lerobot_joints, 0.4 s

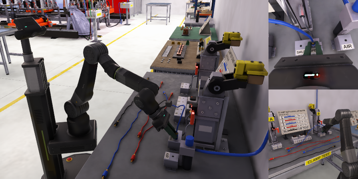R joints 41 35 69 17 35 -25, 558 -473 916, 61 -31 -73, -45 -89 0, 15. Torso joints 271. Base. Camera 250 -1300 1548, 13 90 -42, 99 -14 -1
{"j1.pos": 41.5, "j2.pos": 34.6, "j3.pos": 69.2, "j4.pos": 17.3, "j5.pos": 35.1, "j6.pos": -25.0, "grip.pos": 13, "t1.pos": 270.7, "forward.pos": 0.0, "left.pos": 0.0, "turn_left.pos": 0.0}

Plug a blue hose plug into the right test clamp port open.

{"j1.pos": 41.4, "j2.pos": 34.3, "j3.pos": 69.5, "j4.pos": 17.5, "j5.pos": 34.6, "j6.pos": -25.2, "grip.pos": 24, "t1.pos": 270.9, "forward.pos": 0.0, "left.pos": -0.1, "turn_left.pos": 0.0}
